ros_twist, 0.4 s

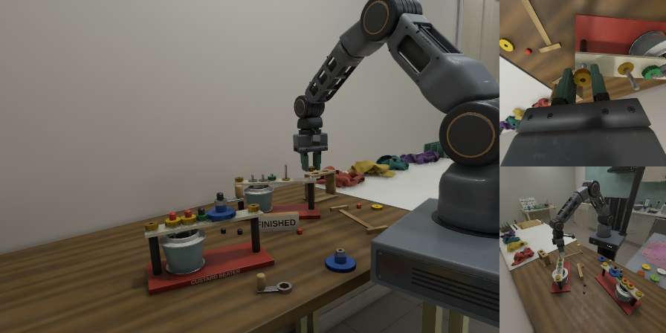R 533 -137 159, 0 0 -100, 57 82 0, 26. Base. Camera -54 691 365, 71 -68 -19, -70 -71 -6

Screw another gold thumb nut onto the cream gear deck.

twist: {linear: {x: 0.006, y: -0.002, z: -0.012}, angular: {x: 0.00, y: 0.00, z: 0.02}}
gripper: {position: 0.017}
cmd_vel: {linear: {x: 0.000, y: 0.000}, angular: {z: 0.000}}
